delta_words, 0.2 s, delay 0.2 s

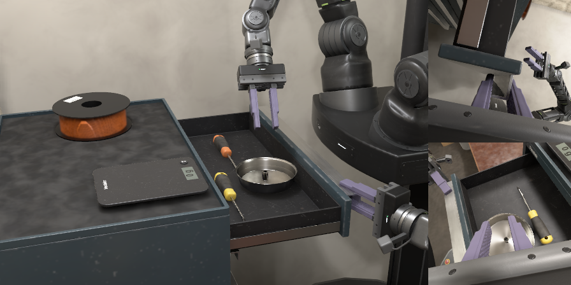R 113 503 1282, 6 77 -64, -99 -1 -10, 32. L 276 601 1123, -58 0 82, 0 -100 0, 24. Camera 665, -1 39 92, 100 2 0

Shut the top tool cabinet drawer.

R up 7 tipaway 0 L down 1 tipaway 0 close 24
